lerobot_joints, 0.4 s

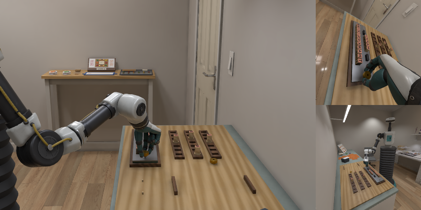R joints 13 20 95 26 -71 -8, 512 -329 61, 0 0 -100, 99 17 0, 20, tips 15 28 124, 24 62 126, 6 64 125, -10 43 56, -22 42 51. Torso joints 448. Base. Camera -386 -1061 546, 77 58 -26, 60 -80 1
{"j1.pos": 13.1, "j2.pos": 20.3, "j3.pos": 95.4, "j4.pos": 25.8, "j5.pos": -71.3, "j6.pos": -8.0, "grip.pos": 21, "thumb_x.pos": 15.4, "thumb_y.pos": 27.7, "thumb_z.pos": 124.2, "index_x.pos": 23.6, "index_y.pos": 61.8, "index_z.pos": 125.6, "middle_x.pos": 5.7, "middle_y.pos": 63.7, "middle_z.pos": 125.0, "ring_x.pos": -10.2, "ring_y.pos": 43.4, "ring_z.pos": 55.8, "little_x.pos": -22.1, "little_y.pos": 41.7, "little_z.pos": 51.1, "t1.pos": 447.6, "forward.pos": 0.0, "left.pos": 0.0, "turn_left.pos": 0.0}

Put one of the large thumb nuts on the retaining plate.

{"j1.pos": 13.0, "j2.pos": 20.1, "j3.pos": 94.9, "j4.pos": 25.7, "j5.pos": -70.8, "j6.pos": -8.3, "grip.pos": 5, "thumb_x.pos": 16.4, "thumb_y.pos": 42.5, "thumb_z.pos": 120.3, "index_x.pos": 22.1, "index_y.pos": 53.0, "index_z.pos": 122.8, "middle_x.pos": 6.4, "middle_y.pos": 58.1, "middle_z.pos": 122.9, "ring_x.pos": -10.3, "ring_y.pos": 43.7, "ring_z.pos": 55.5, "little_x.pos": -21.3, "little_y.pos": 41.0, "little_z.pos": 50.9, "t1.pos": 447.6, "forward.pos": -0.1, "left.pos": -0.1, "turn_left.pos": 0.0}
